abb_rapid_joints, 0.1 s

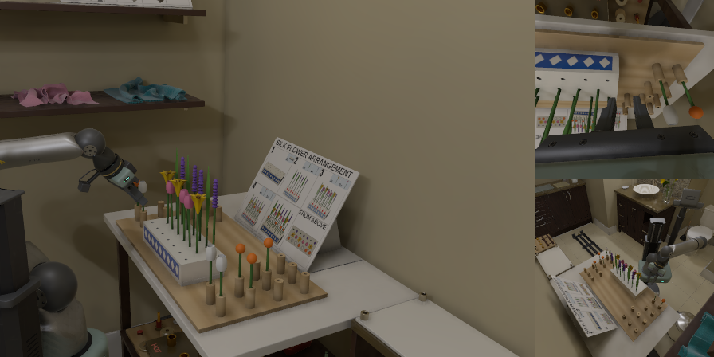R joints 89 -58 41 133 50 63 -28, 362 -68 138, 48 -35 -80, 58 81 -1, 26. Torso joints 320. Camera -920 -733 670, 93 21 -31, 24 -97 4
MoveAbsJ [89.2,-58.1,40.8,132.9,50.0,63.1,-28.1], vmax, fine, tool0;
g_MoveTo 25.8;
Set_torso [320.2];

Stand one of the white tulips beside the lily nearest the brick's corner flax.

MoveAbsJ [92.6,-61.9,47.8,126.9,50.6,68.5,-15.9], vmax, fine, tool0;
